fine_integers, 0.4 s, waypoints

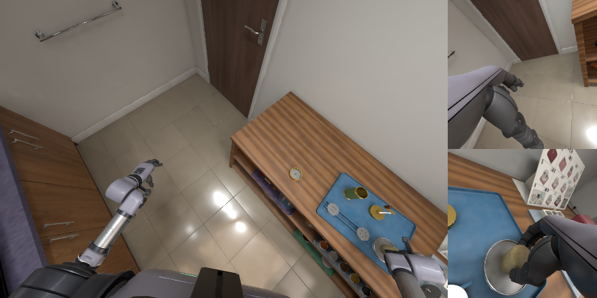R 143 -817 57, 0 0 -100, 1 -100 0, 42, tips 15 17 124, 23 74 125, 5 74 125, -11 40 65, -27 37 59. L 315 383 117, 0 0 -100, -100 0 0, 96, tips 15 12 123, 26 -105 124, 5 -106 125, -16 -106 122, -40 -102 103. Base. Camera 215 9 888, 36 6 -93, 16 -99 0
14347,-81678,5725,-31394,-105,15,4186,1478,1683,12450,2289,7366,12509,500,7372,12509,-1132,4007,6519,-2701,3740,5883,31483,38343,11679,-22208,22206,-11,9600,1501,1197,12309,2592,-10541,12444,500,-10618,12530,-1612,-10633,12168,-3972,-10202,10319,0,0,0

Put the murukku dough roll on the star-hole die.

14867,-81066,7661,-31457,62,29,2494,1539,2319,12374,2292,6899,12436,500,7060,12409,-1135,4009,6091,-2704,3741,5505,31455,38339,11752,-22206,22205,-19,9600,1500,1195,12310,2592,-10540,12445,500,-10616,12531,-1611,-10633,12168,-3972,-10201,10319,1,5,-1
